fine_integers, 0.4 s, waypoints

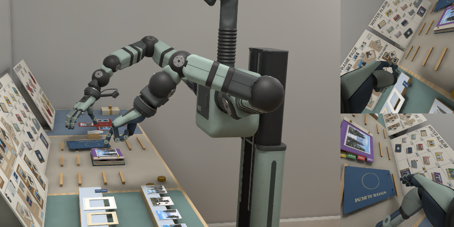R 538 -194 68, 2 0 -100, 76 65 1, 81, tips 13 -22 96, 18 101 96, 4 102 98, -10 102 95. L 455 361 134, 1 -1 -100, -95 30 -1, 0, tips 28 -66 79, 24 -93 102, 4 -34 54, -9 -32 49. Base. Camera 612 1556 469, -22 -96 -19, -97 22 3
53768,-19372,6843,13081,28381,63,8060,1251,-2217,9631,1806,10089,9644,353,10179,9807,-1047,10209,9461,45458,36057,13435,18594,-25294,185,0,2782,-6585,7901,2385,-9255,10218,422,-3366,5362,-869,-3164,4946,0,0,0

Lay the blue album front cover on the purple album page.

53666,-18604,6782,17280,26080,-13,8060,1187,-2261,9619,1810,10084,9649,349,10151,9736,-1050,10191,9470,45470,36068,13429,18596,-25296,175,0,2751,-6621,7952,2354,-9163,10199,424,-3368,5353,-872,-3172,4971,3,-11,3
